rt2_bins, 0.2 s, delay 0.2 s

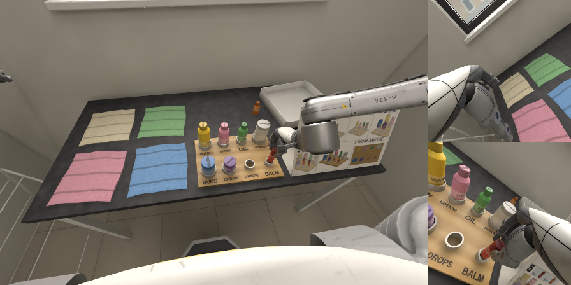R 450 -300 119, -1 0 -100, 100 -6 -1, 17, tips 15 31 134, 26 65 135, 6 64 135, -11 47 60. L 498 455 427, 0 0 -100, -100 0 0, 104, tips 9 10 133, 25 -112 135, 7 -113 135, -11 -113 131. Base. Head -8 52. Camera 128 -10 632, 61 -9 -79, -14 -99 0

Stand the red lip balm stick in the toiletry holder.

0 128 128 124 128 128 128 249 128 128 128 128 128 128 128 128 128 128 128 128 128 128 128 128 128 128 0 128 128 128 128 128 128 128 128 128 128 128 128 128 128 128 128 128
